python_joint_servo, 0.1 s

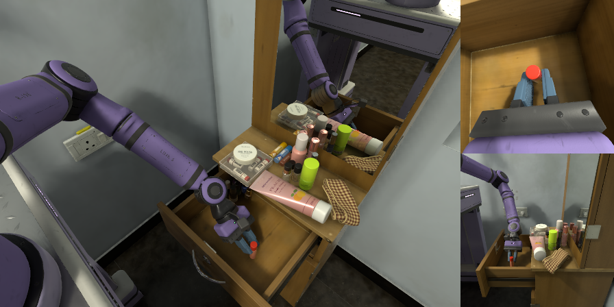R joints -55 107 -43 105 54 17 84, 648 -154 598, -1 -76 -65, -100 1 0, 18. Camera 396 -351 1316, 48 49 -73, 69 -73 -3
arm.servo_j([-0.966, 1.865, -0.758, 1.834, 0.943, 0.301, 1.473])
arm.gripper.move(0.018)

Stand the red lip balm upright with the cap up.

arm.servo_j([-0.964, 1.866, -0.757, 1.833, 0.943, 0.300, 1.472])
arm.gripper.move(0.040)
